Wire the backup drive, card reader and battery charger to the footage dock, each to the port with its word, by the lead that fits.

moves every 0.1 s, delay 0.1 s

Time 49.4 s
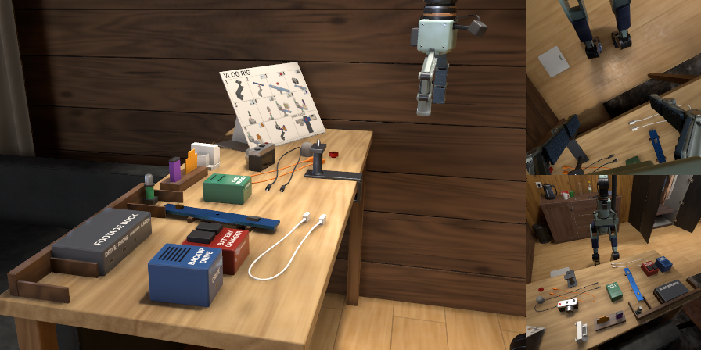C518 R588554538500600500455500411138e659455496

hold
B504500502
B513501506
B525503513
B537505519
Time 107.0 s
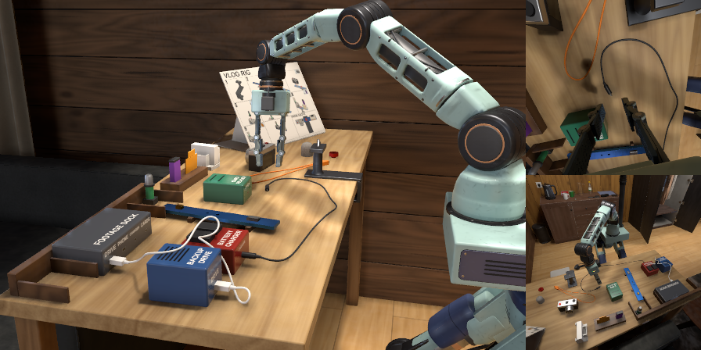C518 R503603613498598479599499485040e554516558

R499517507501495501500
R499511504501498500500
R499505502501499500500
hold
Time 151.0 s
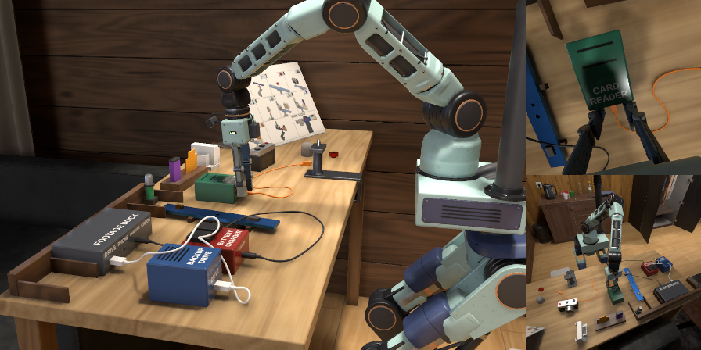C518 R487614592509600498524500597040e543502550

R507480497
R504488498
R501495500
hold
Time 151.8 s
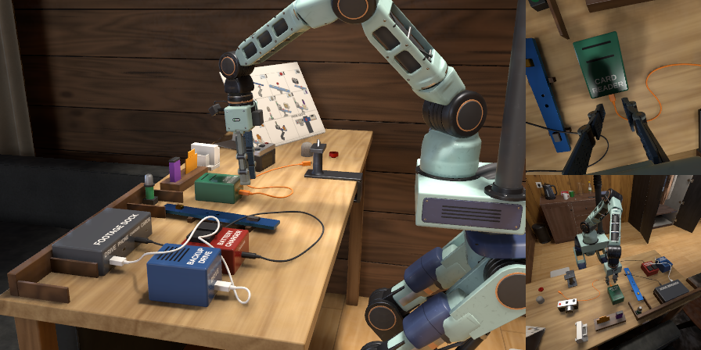C518 R490607593509600497523501597040e548498550

R529481563492487503500
R528491562492486503500
R529497564492486502500
R529500564492487501500e492513547
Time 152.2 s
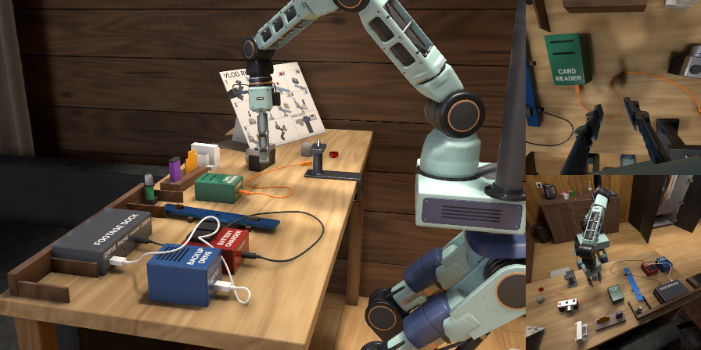C518 R501600620505599487502513599048e551493568

R529501563492487501500
R528501564493486501500
R528502564493486500500
R527504563492486500500
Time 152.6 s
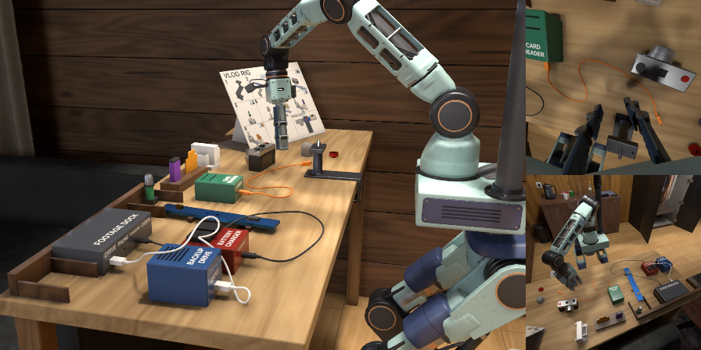C518 R513600649508597476481525595048e548500590

R527512562492487499500
R526520556493488499500
R519525536495491500500
R511523516498495500500
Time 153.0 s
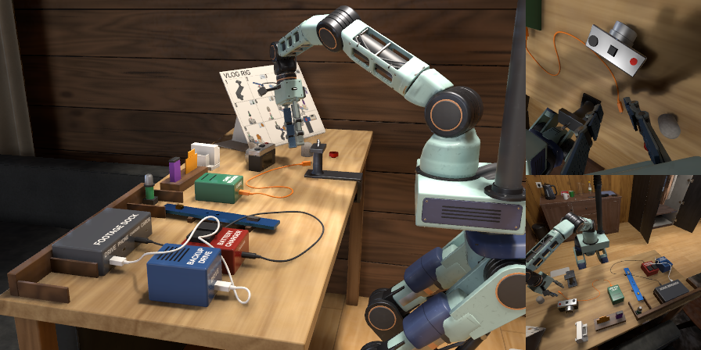C518 R524606675515593467464536586048e548518617

R504516505500498500500
R502511503500499500500
R501505502
hold
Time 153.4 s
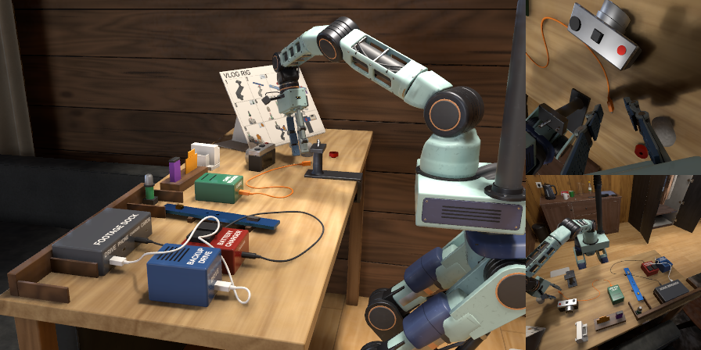C518 R527612677516593466461538584048e549525623

hold
hold
hold
R504505496500501500467
R508511493500503500500
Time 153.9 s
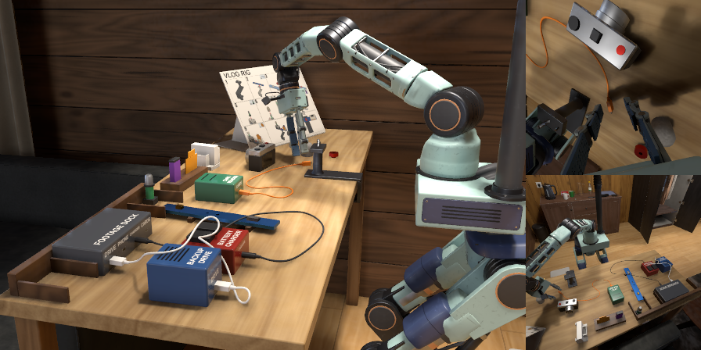C518 R527612677515593466462537584048e549525623

R508512493500503500500
R505509495500502500500
R503508498
R501506500
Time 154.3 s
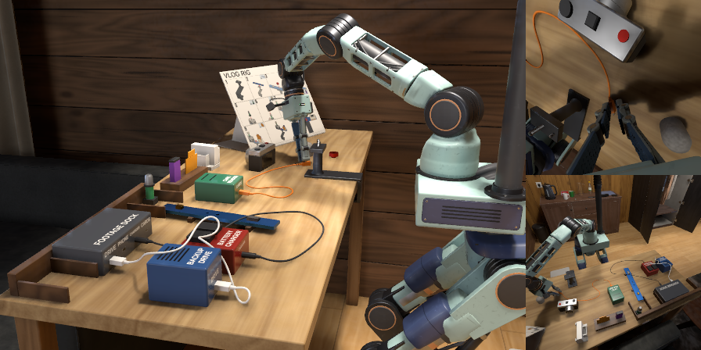C518 R530617675514593465465538586015e549523622

R500504500
hold
hold
R501502498
R502502495
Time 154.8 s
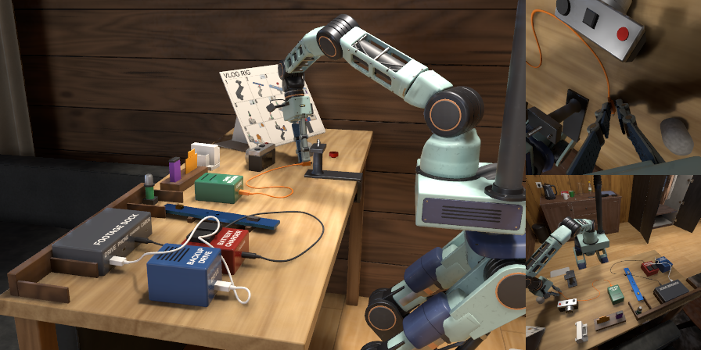C518 R530618675514593465465538586015e549524622

R502502494501500500500
R502502495503500501500
R502502496506500502500
R501502496510500503500
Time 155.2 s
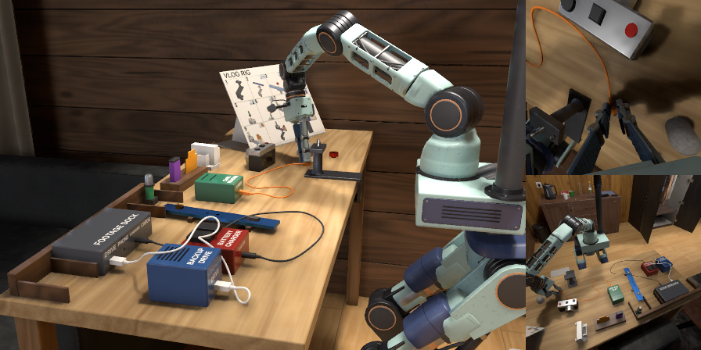C518 R531618672513593467465536586015e549520619

R501502498516500502500
R500500497520499501500
R499499496520498499500
R500499497517499498500
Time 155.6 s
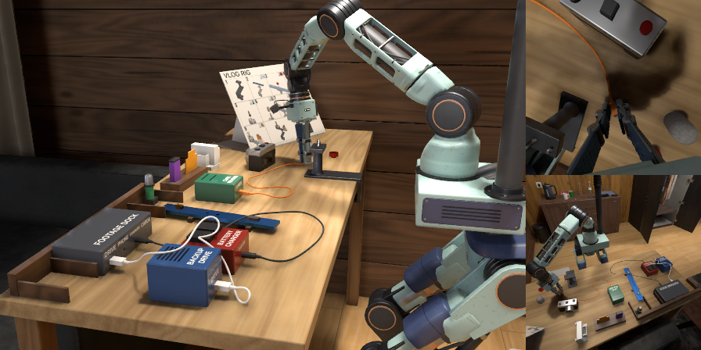C518 R531619671510599488463515592015e548509606

R500499499510500499500
R500499500504500499500
hold
hold
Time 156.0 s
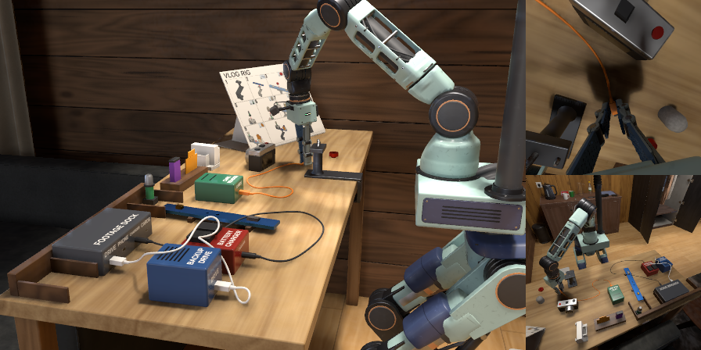C518 R531619670511599505463500593015e546504596

hold
R500503500500500500496
R500506500
R500506500
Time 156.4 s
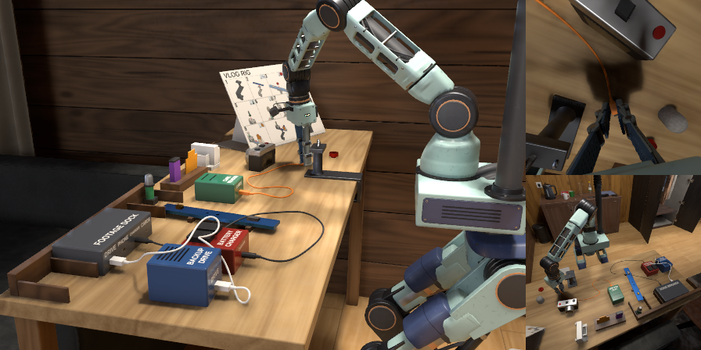C518 R531620670512599505462500593014e546504596

R500506500
hold
hold
R500504500499500500493
R500502500499500500493
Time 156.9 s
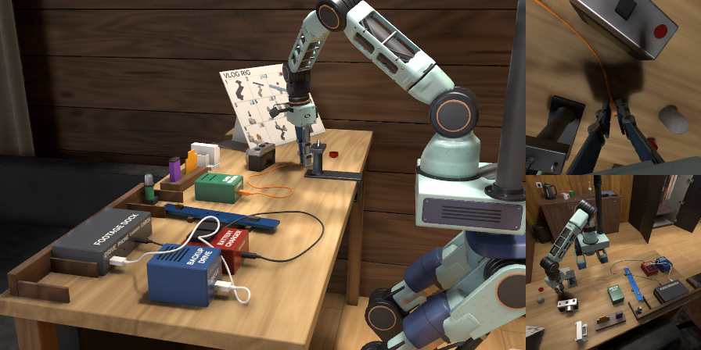C518 R531620670512599505462500593014e546505596

R500501500500500500493
hold
hold
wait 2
R499484498500498500500
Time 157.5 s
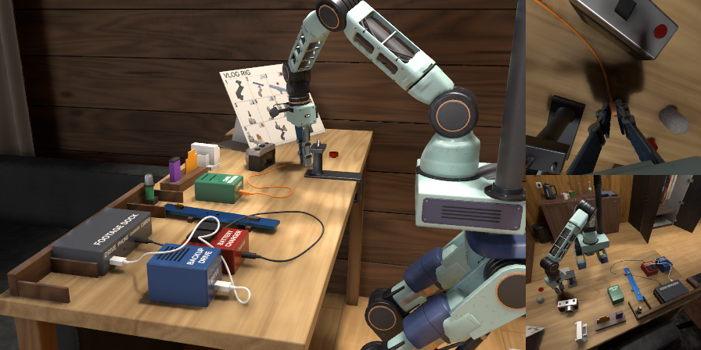C518 R531620670512599505462500593013e546505596

R498465495500495500500e510483486
R497448490500489500500e517474479
R496440485499483500500e525469476
R495435482499481500500
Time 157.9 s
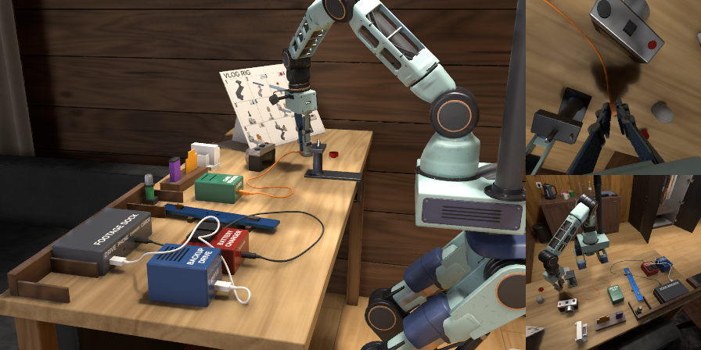C518 R530606668511599506454499589013e551497590

R494436480499480499500
R493441476499479499500
R492449471499479499500
R490457464499479499500
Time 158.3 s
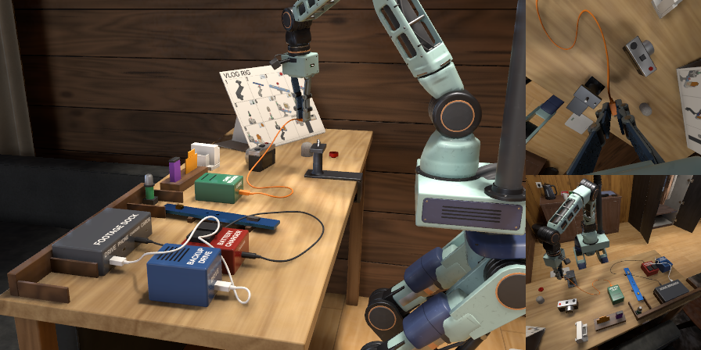C518 R528579659508599509429499571013e565484580

R488465457499479499500
R486476450499479499500
R484485444499480499500
R482493439499480500500
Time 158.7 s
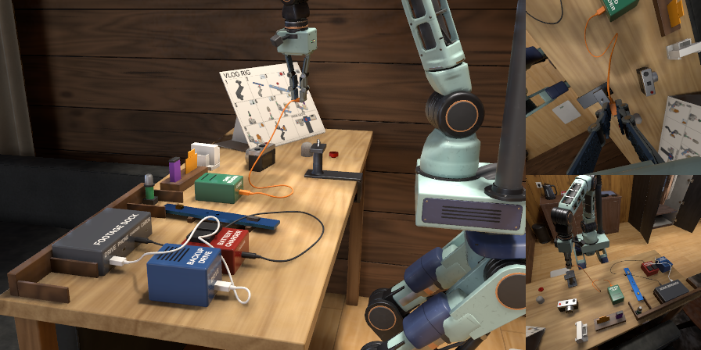C518 R524563640505599511410500544013e581476572

R481497434499479500500
R482500433499479500500
R481500432499479500500
R480500433499479500500
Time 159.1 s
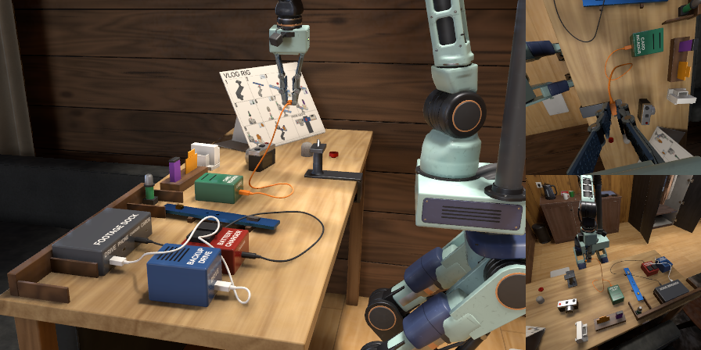C518 R516561612502599513401500514013e593473568

R478501435499480499500
R474501439499480500500
R469500442499479500500
R464500447499479500500
